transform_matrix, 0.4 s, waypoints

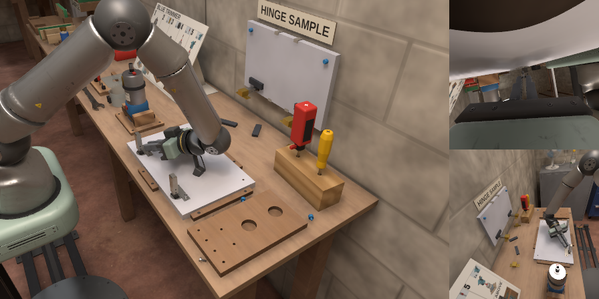R 374 8 50, -50 79 -36, -86 -49 10, 8. Camera 90 -778 624, 46 67 -58, 83 -56 1
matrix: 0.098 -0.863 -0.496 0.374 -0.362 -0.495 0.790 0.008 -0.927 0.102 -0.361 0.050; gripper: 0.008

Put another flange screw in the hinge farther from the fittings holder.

matrix: 0.101 -0.863 -0.495 0.373 -0.360 -0.496 0.790 0.008 -0.927 0.098 -0.361 0.041; gripper: 0.000
